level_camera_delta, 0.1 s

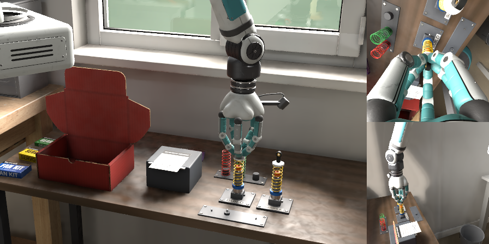R 142 523 1190, 0 100 0, -79 0 -62, 9, tips 0 -12 147, 12 -4 148, 8 10 148, -7 10 147, -11 -4 148. Base. Camera 661, 0 36 93, 100 -1 0

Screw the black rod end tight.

R500500500500499500504t500497499i502499499m502503500r498502500l498499499 B500500500
